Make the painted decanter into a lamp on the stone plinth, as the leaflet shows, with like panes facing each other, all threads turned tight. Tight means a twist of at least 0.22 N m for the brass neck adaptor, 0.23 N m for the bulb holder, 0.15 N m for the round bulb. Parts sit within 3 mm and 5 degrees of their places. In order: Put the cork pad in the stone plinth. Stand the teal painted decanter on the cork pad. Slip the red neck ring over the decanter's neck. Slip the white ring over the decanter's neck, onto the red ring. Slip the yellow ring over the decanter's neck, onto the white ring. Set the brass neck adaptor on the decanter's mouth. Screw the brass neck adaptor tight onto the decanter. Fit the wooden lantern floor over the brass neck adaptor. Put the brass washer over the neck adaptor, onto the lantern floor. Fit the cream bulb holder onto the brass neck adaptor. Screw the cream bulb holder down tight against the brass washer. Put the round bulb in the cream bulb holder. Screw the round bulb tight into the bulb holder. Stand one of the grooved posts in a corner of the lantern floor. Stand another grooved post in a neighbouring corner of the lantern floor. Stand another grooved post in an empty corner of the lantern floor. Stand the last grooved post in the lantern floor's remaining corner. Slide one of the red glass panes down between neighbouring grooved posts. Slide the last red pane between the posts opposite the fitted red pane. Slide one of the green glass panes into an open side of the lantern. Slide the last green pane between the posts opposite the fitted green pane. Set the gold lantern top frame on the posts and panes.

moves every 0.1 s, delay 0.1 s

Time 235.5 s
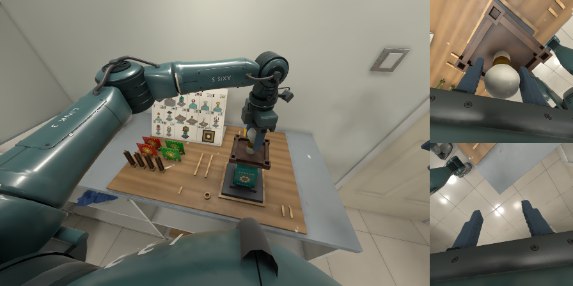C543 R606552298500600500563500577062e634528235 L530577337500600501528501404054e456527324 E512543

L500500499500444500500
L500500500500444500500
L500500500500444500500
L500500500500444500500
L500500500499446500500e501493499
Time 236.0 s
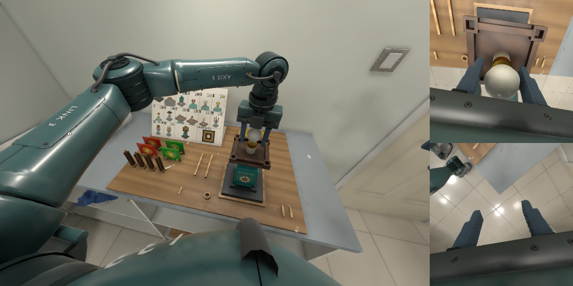C543 R606552298500600500563500577062e634528235 L530577337500600501597500475054e456525323 E512543

L500500500499465500500
L500500500500486500500
hold
L500500500500500500460
L500500500500501500460
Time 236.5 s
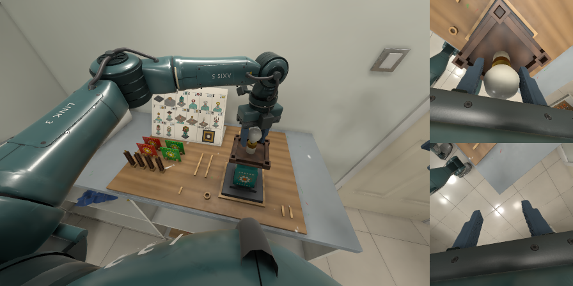C543 R606552298500600500563500577062e634528235 L530577337500600501596500527054e456523323 E512543

L500500500500500500460
L500500500500500500460
L500500500500503500490
L500500500500520500490
L500500500500540500490
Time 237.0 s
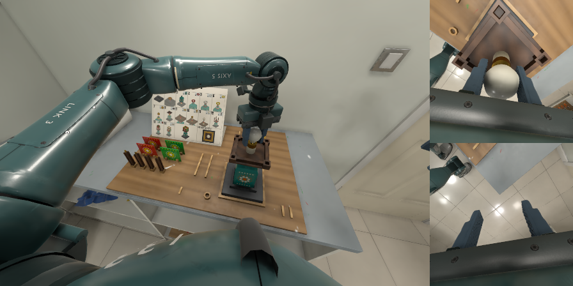C543 R606552298500600500563500577062e634528235 L530577337500600501597500526043e456523323 E512543

L500500500500550500500
L500500500500553500500
L500500500501554500500
L500500500501554500500
L500500500500553500500
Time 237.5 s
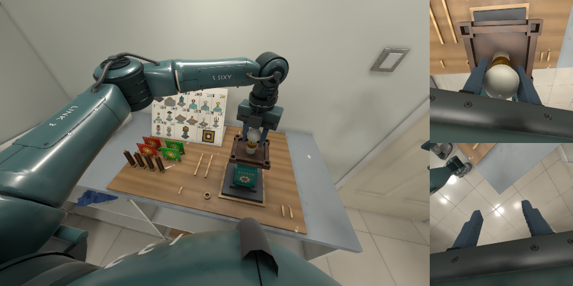C543 R606552298500600500563500577062e634528235 L530577337500600501582501443043e456525323 E512543

L500500500500553500500
L500500500501553500500
L500500500501554500500
L500500501500554500500
L500500501500554500500
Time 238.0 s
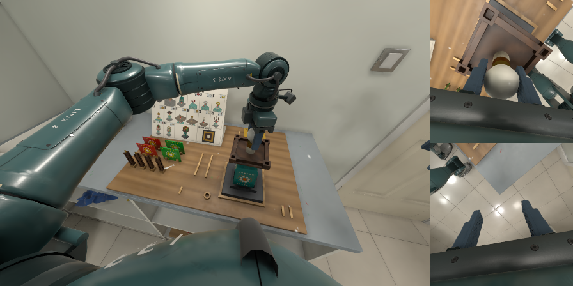C543 R606552298500600500563500577062e634528235 L530577337500600501498501400043e457527324 E512543

L500500500501553499500
L500500500501553499500
L500500501500553500500
L500500501500553500500
L500500500501554499500
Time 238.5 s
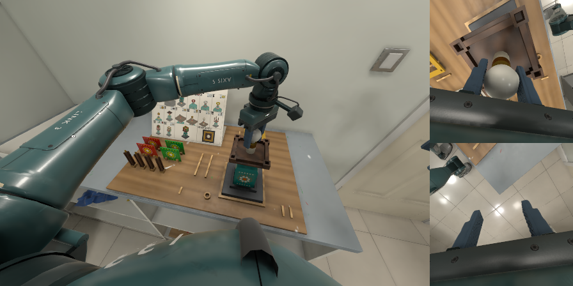C543 R606552298500600500563500577062e634528235 L530577337499600500416500446043e457529324 E512543

L500500500501553499500
L500500500500554500500
L501500500500552500500
L500500500500546499500
L500500500500538499500
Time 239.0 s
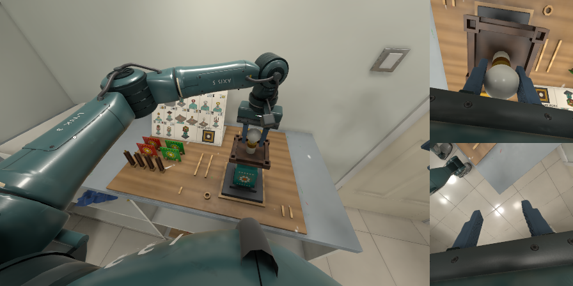C543 R606552298500600500563500577062e634528235 L530577337499600501408499540043e457530324 E512543

L500500500500527500500
L501500500500519500500
L500500500500511500500
L500500500
hold
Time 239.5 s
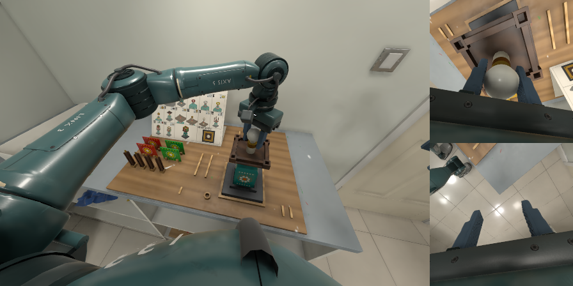C543 R606552298500600500563500577062e634528235 L530577337500600501436499577043e457531324 E512543

hold
L500500500500505500500
L500500500500510500500
hold
hold
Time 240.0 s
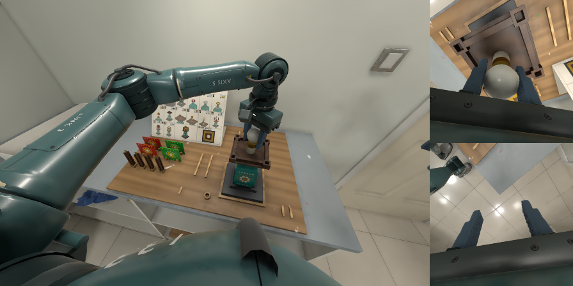C543 R606552298500600500563500577062e634528235 L530577337500600501441499581043e457531324 E512543

L500500500500502500500
hold
hold
L500500500500501500514
hold
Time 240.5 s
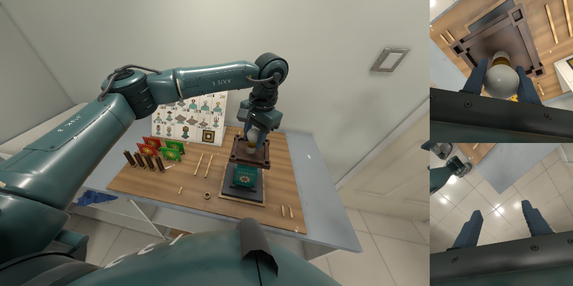C543 R606552298500600500563500577062e634528235 L530577337500600501443499582043e457531324 E512543

hold
hold
L500498500
L500490500
L500478500
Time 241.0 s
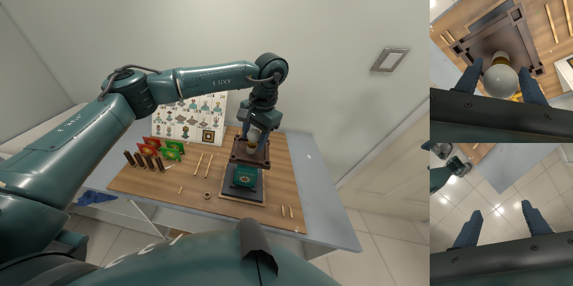C543 R606552298500600500563500577062e634528235 L530577337500600501443499582057e457531324 E512543

L500466500
L499459500
L495464499500499500500
L490474497500498500473
L484487496500497500500
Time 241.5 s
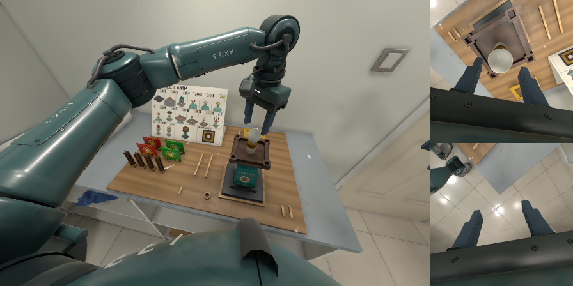C543 R606552298500600500563500577062e634528235 L530560337500600501443499582057e457522323 E512543

L480498496500496500500
L475506495499494500500
L470511493499492500500
L463517492500491500500
L458522492500490500500e454509498
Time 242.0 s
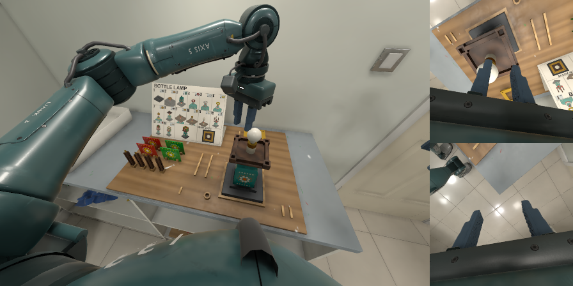C543 R606552298500600500563500577062e634528235 L518559334500600500435500576030e445523324 E512543

L455525495499490500500e453511495
L455525500499490500500e456515493
L456525506500490501500e459517491
L456526511500489501500e460514488
L456526514500489500500
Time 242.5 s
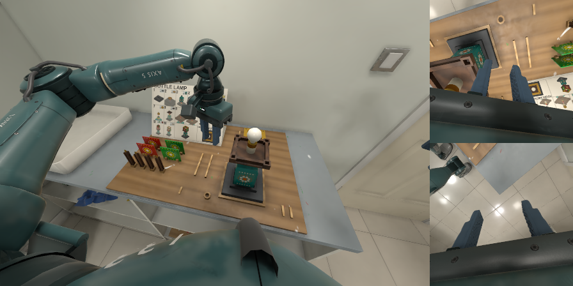C543 R606552298500600500563500577062e634528235 L495572333500600501422500563030e421530321 E512543

L456526515500490500500
L457525515499490500500
L457525515500490500500
L457525515500490501500
L457525515500490501500
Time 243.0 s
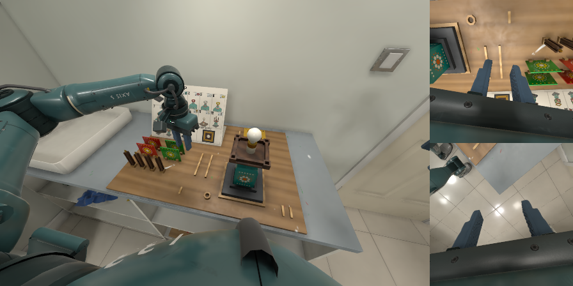C543 R606552298500600500563500577062e634528235 L471586341501600500412500547030e401537312 E512543

L457525516500489500500
L457525515500489500500
L459524514500490500500
L462522513500491500500
L470518511500493500500
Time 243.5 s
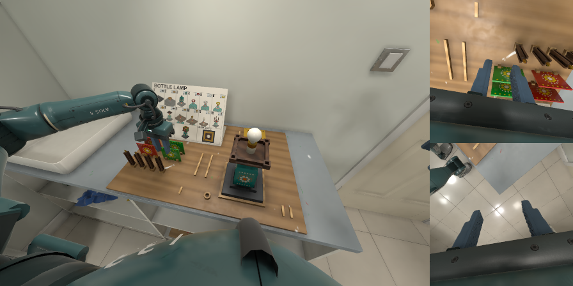C543 R606552298500600500563500577062e634528235 L449599349500600500404500529030e390542301 E512543

L480512507501495500500
L490506504
hold
hold
hold
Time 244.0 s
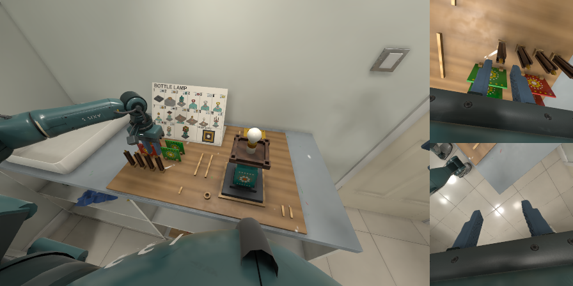C543 R606552298500600500563500577062e634528235 L439605352501600500402501522030e386543298 E512543

hold
L500507499500501501500
L500516499499502501500
L501524499e503504503
L500528500
L500524500
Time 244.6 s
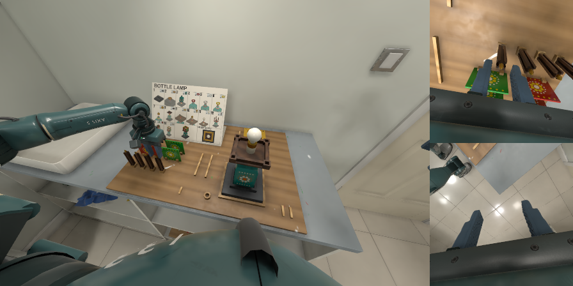C543 R606552298500600500563500577062e634528235 L439611352500600499403500523030e387544299 E512543

L500518500
L500511500
L500506500
hold
hold
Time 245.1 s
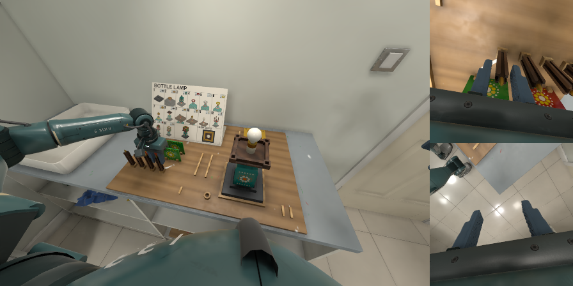C543 R606552298500600500563500577062e634528235 L439619352500600500403500523030e388547299 E512543

L500500500500500500470
hold
hold
hold
hold
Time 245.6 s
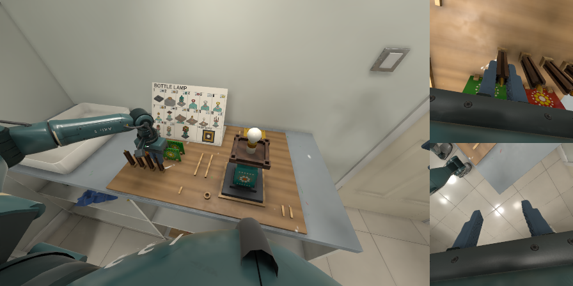C543 R606552298500600500563500577062e634528235 L439619352500600500403500523016e388547299 E512543

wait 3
L500489500
L501478500
L507470501
L515469503
L528472507
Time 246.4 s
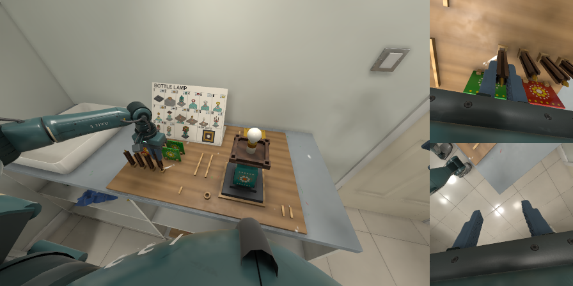C543 R606552298500600500563500577062e634528235 L440612352500600500403500523016e388545299 E512543

L539476510
L546477511
L547477511
L547478511e534489524
L547478511e536488522
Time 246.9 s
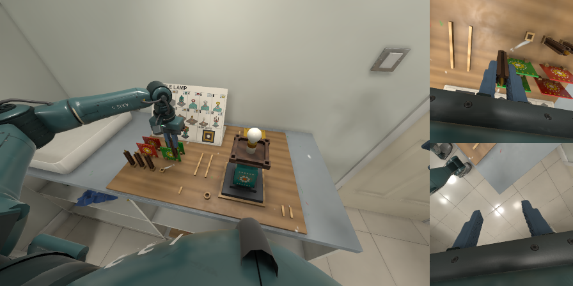C543 R606552298500600500563500577062e634528235 L460598357499600500403499523016e401542311 E512543

L547477511
L547478511
L547478512
L548477512501499499500
L548478511
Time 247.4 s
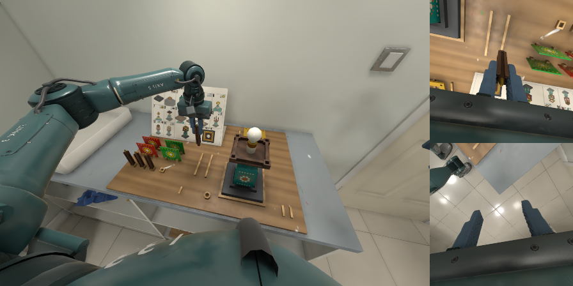C543 R606551298500600500563500577062e634528235 L486586363499600500403499523016e423536322 E512543

L548478511
L547478511
L547478509
L547477501
L546476493
